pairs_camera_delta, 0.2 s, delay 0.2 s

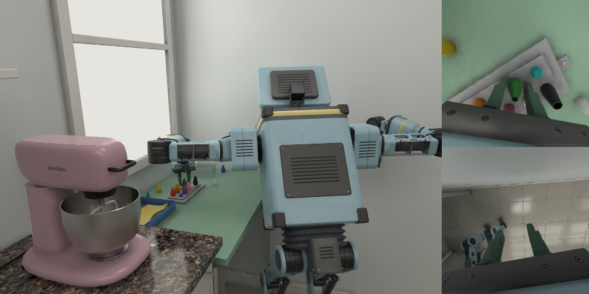R 760 89 1608, 3 97 23, 98 1 -19, 42. L -186 192 1656, 4 97 24, 91 -13 39, 34. Base. Camera 609, -3 -97 -24

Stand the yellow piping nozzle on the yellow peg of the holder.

L: position x=-1 y=-19 z=-5
